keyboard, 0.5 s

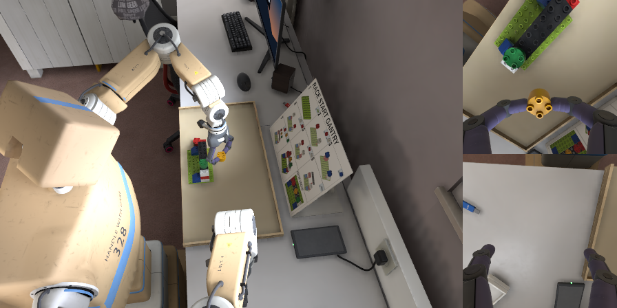R 19 957 301, 0 100 0, -12 0 99, 126, tips 0 -74 146, 0 74 147. L -40 978 718, 6 100 -5, 60 0 80, 26, tips 0 21 129, 0 -22 130. Base. Camera 1110, 0 80 60, 100 1 0

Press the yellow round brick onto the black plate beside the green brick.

L> a61 f24 w43 e2 x15
